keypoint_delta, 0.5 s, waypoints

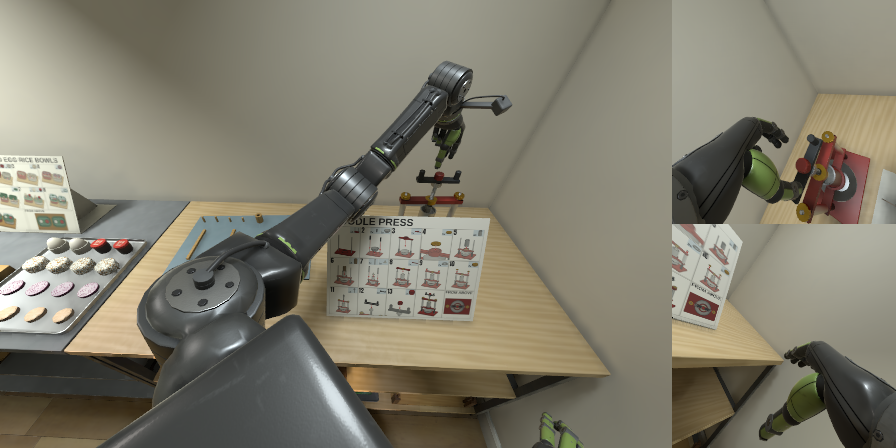R 353 575 27, 46 81 36, 64 -58 50, 96, tips 15 -12 123, 21 106 124, 4 106 125, -13 107 122, -28 104 102. L 302 291 588, 0 100 0, -63 1 -78, 62, tips 15 -9 125, 24 -86 126, 7 -85 126, -10 -40 65, -21 -39 60. Base. Head 51 43. Camera 646, 0 68 74, 100 0 0

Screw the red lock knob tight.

R499500500501500501501500501t500500500i500500500r500500500 L434450534488500485511500513t501510499i500491499m499491499r500500500l500500500 B500500500 E499500
